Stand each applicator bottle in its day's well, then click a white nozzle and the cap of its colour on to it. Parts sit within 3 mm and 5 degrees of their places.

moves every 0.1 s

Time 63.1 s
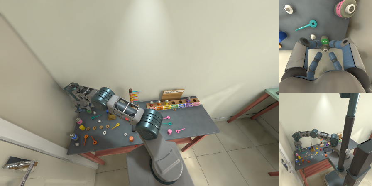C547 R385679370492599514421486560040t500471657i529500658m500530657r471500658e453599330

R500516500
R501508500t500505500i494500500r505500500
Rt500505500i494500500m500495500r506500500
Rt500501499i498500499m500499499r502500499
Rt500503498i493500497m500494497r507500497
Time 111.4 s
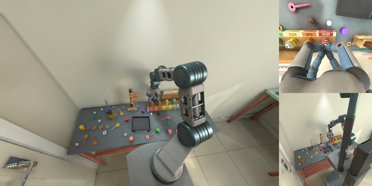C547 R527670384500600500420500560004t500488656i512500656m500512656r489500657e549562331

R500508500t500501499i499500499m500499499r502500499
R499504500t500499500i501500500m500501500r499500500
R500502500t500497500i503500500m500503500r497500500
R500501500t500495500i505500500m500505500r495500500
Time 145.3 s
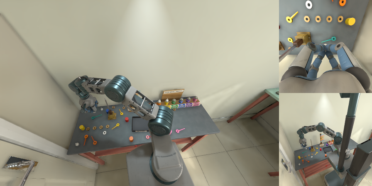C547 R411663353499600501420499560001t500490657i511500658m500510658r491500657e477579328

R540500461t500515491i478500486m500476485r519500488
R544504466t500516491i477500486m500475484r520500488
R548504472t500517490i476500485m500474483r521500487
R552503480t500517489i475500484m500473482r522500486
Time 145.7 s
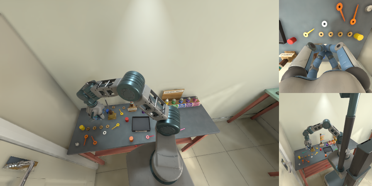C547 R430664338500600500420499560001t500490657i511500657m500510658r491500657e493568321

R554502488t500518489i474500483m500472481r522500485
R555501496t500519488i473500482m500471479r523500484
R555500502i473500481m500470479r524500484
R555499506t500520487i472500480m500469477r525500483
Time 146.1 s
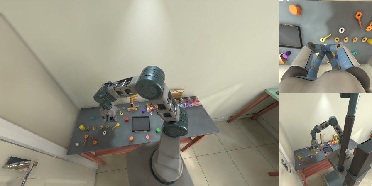C547 R453664335500600500420499560000t500490657i511500657m500510658r491500657e512560318

R555499510t500521486i471500479m500468476r526500482
R554499513i470500478m500467475r527500481e541493494
R554498516t500522485i469500477m500466474r528500480
R553497518t500523485i468500477m500465473
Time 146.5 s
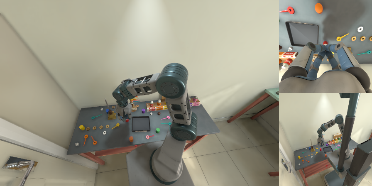C547 R477663341500600500420500560000t500490657i510500657m500510657r491500657e530556315

R552497520t500524484i467500476m500464472r529500479
R551498521t500524483i467500474m500463470r530500477
R552497521t500525482i466500473m500462469r531500476
R551497522
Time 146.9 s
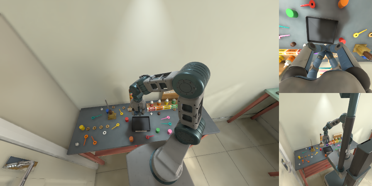C547 R499662349500600500420500560000t500490657i510500657m500509657r491500657e543554313

R551497523t500526481i464500472m500461467r533500475
R551497523t500527481i463500471m500460466r534500474
R551497523t500527480i463500470m500459464r534500473
R550497523t500528479i462500468m500458463r535500472
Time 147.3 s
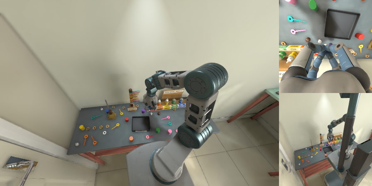C547 R521661359500600500420500560000t500490657i510500657m500509657r491500657e553553311

R550497523i461500468m500457462r536500471
R550497524t500529478i460500467m500457461r537500470
R550497524t500530477i460500465m500456459r537500469
R550497525t500531476i459500464m500455458r538500468
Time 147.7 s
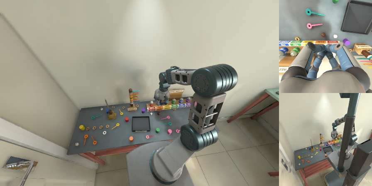C547 R542660370500600499420500560000t500490657i510500657m500509657r491500657e560554313

R550497525i458500463m500455456r539500467e517508510
R549497526t500532475i458500462m500454455r539500466
R548497527t500532474i457500461m500453454r540500465
R544497528t500533474i456500460m500453453r541500464
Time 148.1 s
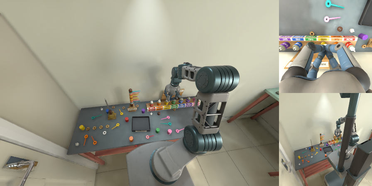C547 R564658381500600499420500560000t500491656i510500657m500509657r491500657e567558319

R540497525t500533473i456500458m500452451r541501463
R533497520i455501457m500451449r542501462
R525499516t500533472i454501456m500451448r542501461
R515502510t500534472i454501455m500450447r543501460
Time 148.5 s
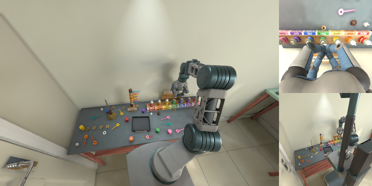C547 R578657390500600499420500560000t500491656i510500657m500509657r491500657e572561325

R506505505t500534471i453501453m500450445r543501459
Rt500535470i453501452m500449444r544501458
Ri452501451m500449442r545501456
Rt500536469i452501450m500449441r545501456
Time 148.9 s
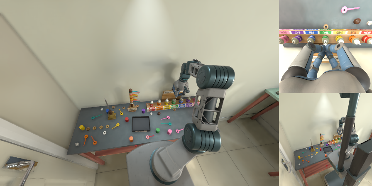C547 R580659391500600500420500560000t500491656i510500657m500509657r491500657e573562327

hold
hold
R500509501
R500518502
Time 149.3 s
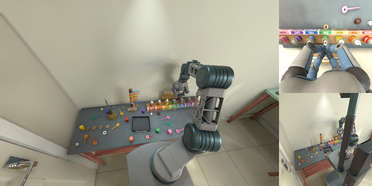C547 R580661392500600500420500560000t500491656i510500657m500509657r491500657e573563328

R500522502i452501450m500448440r545501456
R500520501
R500514500
R500509500
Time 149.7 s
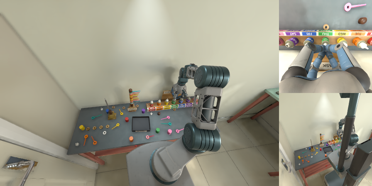C547 R580669392500600499420500560000t500491656i510500657m500509657r491500657e573565331

R500507500
R500508500i452501450m500449439r545501456
R500511499i452501450r545501456
R501513499t500536468i452501450r545501457
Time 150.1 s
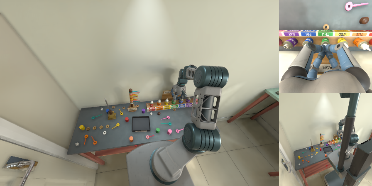C547 R580671392500600500420500560000t500491656i510500657m500509657r491500657e573566332

R501515500i452501450r545501457
R501515499t500535471i451500448m500450446r547500448
R500516499
hold
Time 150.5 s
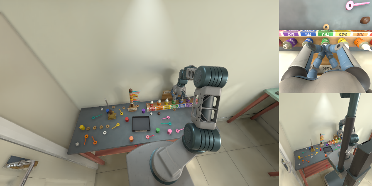C547 R580672393500600501420499560000t500491656i510500657m500509657r492500656e574567333

R500511499
R500504499
R500499499
R500494499
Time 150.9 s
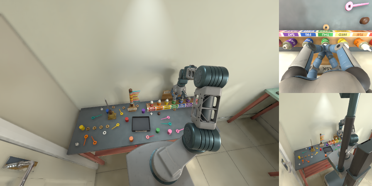C547 R580671392500600500420500560000t500491656i510500657m500509657r492500656e573566332

R500492500
R500494500
hold
hold
hold
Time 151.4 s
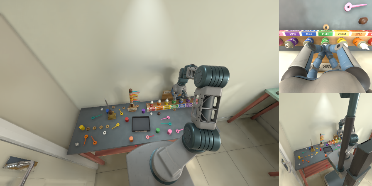C547 R580669392500600500420500560000t500491656i510500657m500509657r492500656e573565331

R500505500e502504500
R500509500t500528479i459500463m500458462r539500464
R500508500t500510494i484500490m500483490r516500490
R500504500t500499500i501500500m500501500r499500500
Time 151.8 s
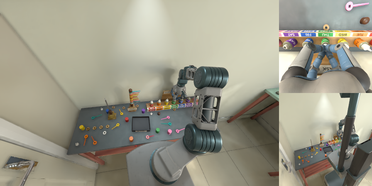C547 R580672392500600500420500560000t500491656i510500657m500510657r491500656e573567332

R500503500t500497500i503500500m500503500r497500500
Rt500496500i505500500m500505500r495500500
Rt500490500i509500499m500511499r490500500
Rt500489500i510500499m500512499r490500500
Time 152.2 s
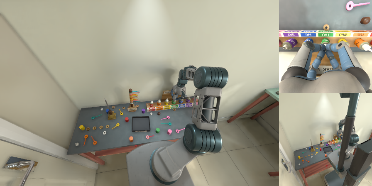C547 R580672392500600500420500560012t500485656i516500657m500515657r485500657e573567332

Rt500494501i507500500m500507500r494500501
Rt500499501i502500501m500501501
hold
Rm500499500
Rt500499500i501500500m500501500r498500500
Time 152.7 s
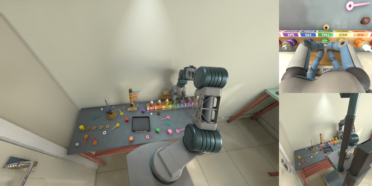C547 R580672392500600500420500560023t500479657i522500658m500521658r479500658e573567332

R500496500i501500500
R500492500
R499487499
R496484498
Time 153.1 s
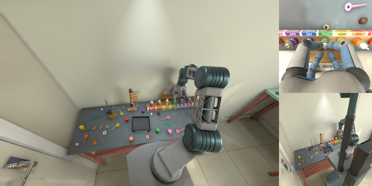C547 R580668392500600500420500560026t500478657i522500658m500522658r477500658e573566331

R490484494
R482486490
R473489485
R464493481
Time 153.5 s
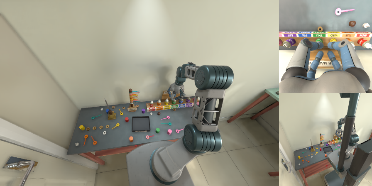C547 R571663387500600500420500560026t500478657i522500658m500522658r477500658e570562325

R457496477
R453499475
R451502476
R451503476
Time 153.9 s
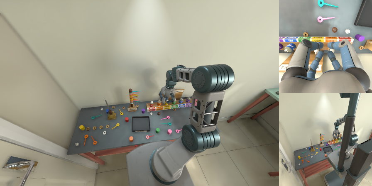C547 R551663376501600500420500560026t500478657i523500658m500522658r477500658e563557319

R451503476
R451504476e485498492
R451504477500501501500
R451504477
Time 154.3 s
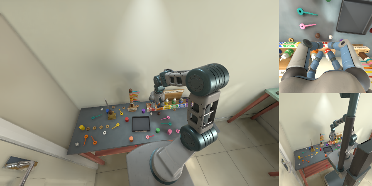C547 R529664366500600501421500561026t500478657i523500658m500522658r477500658e556555315

R450504477
R450505477499500500500
R451505477
R451505477
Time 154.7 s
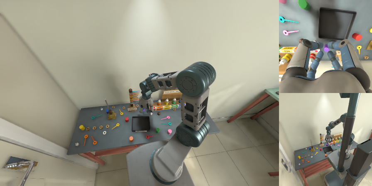C547 R508666356501600500421500561026t500478657i523500658m500522658r477500658e546555315

R451505477
R451505477
R450505478e471507503
R450505478e472508501
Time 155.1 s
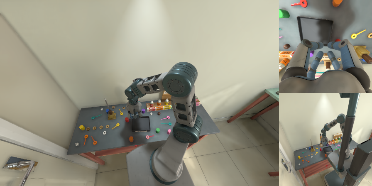C547 R487669346501600500421501561026t500478657i523500658m500522658r477500658e535556316

R451505477
R451505477
R450505478
R451504478
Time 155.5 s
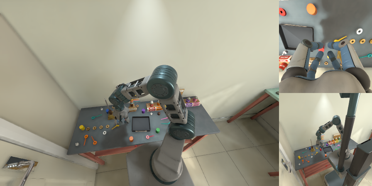C547 R466671336501600500421501561026t500478657i523500658m500522658r477500658e520560317

R451504478
R451504477
R450504477
R450504478
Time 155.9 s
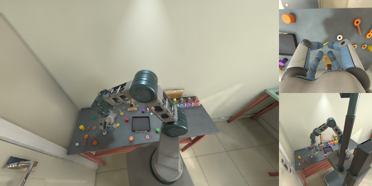C547 R444672326501600500421501561026t500478657i523500658m500522658r477500658e504564316

R450503478
R450502478
R450502478500499501500e463518493
R450502479e464520492
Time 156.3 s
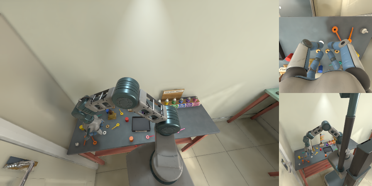C547 R423673317501600500420501561026t500478657i523500658m500522658r477500658e487571313

R451500479
R450499479
R449500479
R450501480
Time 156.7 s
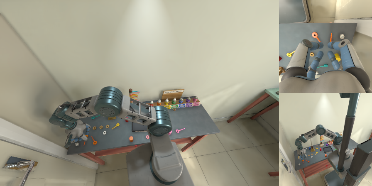C547 R401673308501600500420501561026t500478657i523500658m500522658r477500658e470579309

R455505482
R461511485
R472517489
R484520494
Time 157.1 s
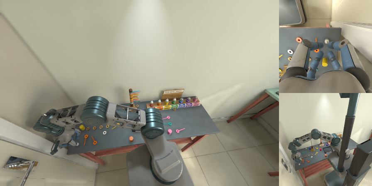C547 R387679302501600500420501560026t500478657i523500658m500522658r477500658e455588304

R494516498
R499511500
R500505500
hold
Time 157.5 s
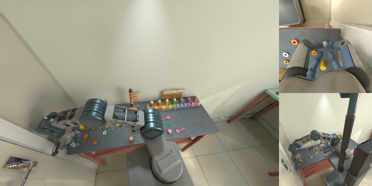C547 R385683302500600500420500560026t500478657i523500658m500522658r477500658e452591304

hold
hold
R500500500
R500504500
R501512500
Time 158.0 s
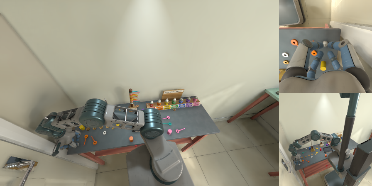C547 R385684302500600500420500560026t500478657i523500658m500522658r477500658e452591304

R502516500e499512501
R501516500e499512501
R501512500t500505500i495500500m500494500r505500500e497507500
R500508500
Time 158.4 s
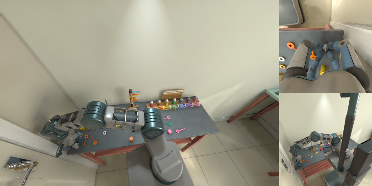C547 R386691302500600500420500560021t500480657i520500658m500520658r479500658e452595304

R500504500t500505500i495500500m500494500r506500500
Rt500505500i495500500m500494500r506500500
Rt500505500i495500500m500494500r506500500
Rt500505500i495500500m500494500r506500500
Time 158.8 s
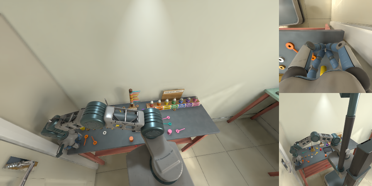C547 R386691302500600500420500560009t500486658i515500658m500514658r486500658e451596304

Rt500501500i494500500m500499499r506500500
R500500500t500506497i491500496m500490495r509500496
Rr508500495
hold
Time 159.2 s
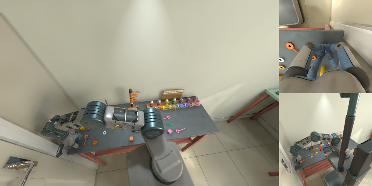C547 R386691302500600500420500560003t500488657i512500658m500511657r489500657e451596304

Ri493500495r507500495
R500498500r507500496
R500494500
R505491502t500505497i492500496m500491495r508500496
R513491507t500506497i491500495m500490495r509500495
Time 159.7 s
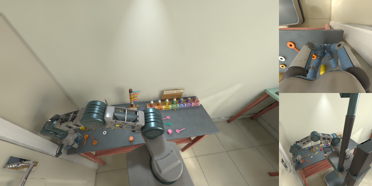C547 R387689302500600500420500560003t500489657i512500657m500510657r489500657e453594304

R522491513t500507497i490500495m500489494r510500495
R530490518t500507496i489500494m500488493r511500494
R538489521t500508496i488500494m500486493r512500493
R544488524t500509495i487500493m500485492r513500492
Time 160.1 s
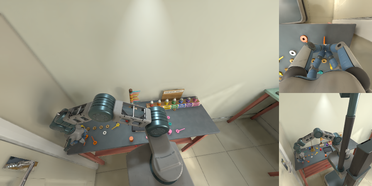C547 R399685309500600500420500560002t500489656i511500656m500510657r490500657e463586309

R548489525i486499492m500484491r515499492
R549490524t500510495i485499491m500483490r515499491
R550491523t500511494i484499490m500482489r516499490e541483512
R550492522i483499489m500481488r517499489
